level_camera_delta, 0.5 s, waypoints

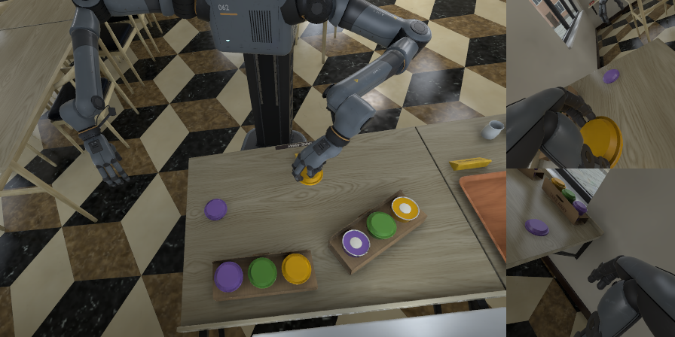R -544 734 510, 1 100 0, 42 0 -91, 88, tips 17 -6 124, 28 99 124, 6 99 125, -17 99 121. L 93 706 443, -2 100 -1, 90 2 44, 58, tips 17 -10 124, 27 -84 125, 6 -84 125, -13 -41 61. Base. Camera 881, -9 83 54, 99 11 0

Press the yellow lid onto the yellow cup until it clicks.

R500500500500500500499t500500500i500500500m500500501r500500500 L679512437500499499485t501493500i500503500m500504500r500500500
